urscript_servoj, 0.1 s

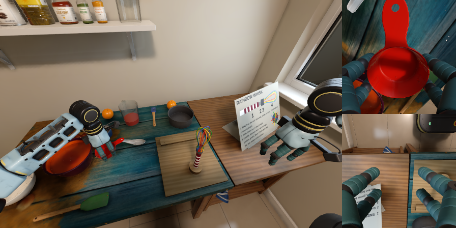R joints 128 111 -106 133 95 -113 -65, 285 -408 1021, 0 0 -100, -1 100 0, 53, tips 19 -35 131, 19 35 131, -19 35 131, -19 -35 131. L joints 62 36 -60 89 66 -102 74, 520 188 900, 1 2 -100, -88 -48 -2, 61, tips 18 38 131, 19 -40 131, -19 -41 131, -19 38 131. Torso joints 680. Base. Camera 136 -20 1389, 74 -17 -65, -22 -97 0
servoj([2.2365, 1.9318, -1.8425, 2.3290, 1.6565, -1.9775, -1.1296]) # right
rq_move(133) # right
set_thumb([0.019, -0.035, 0.131]) # right
set_index([0.019, 0.035, 0.131]) # right
set_middle([-0.019, 0.035, 0.131]) # right
set_ring([-0.019, -0.035, 0.131]) # right
servoj([1.0883, 0.6334, -1.0484, 1.5599, 1.1581, -1.7750, 1.2830]) # left
rq_move(115) # left
set_thumb([0.018, 0.038, 0.131]) # left
set_index([0.019, -0.040, 0.131]) # left
set_middle([-0.019, -0.041, 0.131]) # left
set_ring([-0.019, 0.038, 0.131]) # left
set_torso([0.680])
set_base([0.000, 0.000, 0.0000])

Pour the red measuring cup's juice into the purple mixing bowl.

rq_move(131) # right
set_middle([-0.019, 0.036, 0.131]) # right
set_ring([-0.019, -0.036, 0.131]) # right
servoj([1.0597, 0.5407, -1.0902, 1.6464, 1.1452, -1.7846, 1.2989]) # left
rq_move(148) # left
set_thumb([0.018, 0.028, 0.130]) # left
set_index([0.019, -0.026, 0.130]) # left
set_middle([-0.019, -0.025, 0.130]) # left
set_ring([-0.019, 0.023, 0.129]) # left
set_base([0.000, 0.000, 0.0001])
